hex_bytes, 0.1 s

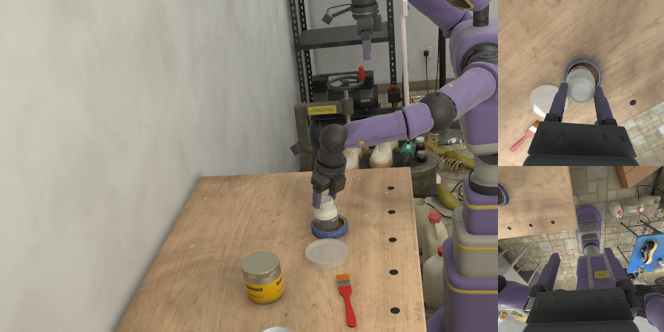R 247 445 1504, 0 100 0, 20 0 98, 68. L 71 687 1184, -18 95 25, 81 0 59, 40. Camera 1658, -7 44 90, 99 15 0

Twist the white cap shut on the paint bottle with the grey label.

8008008008008008000008008077FF8008008008D0
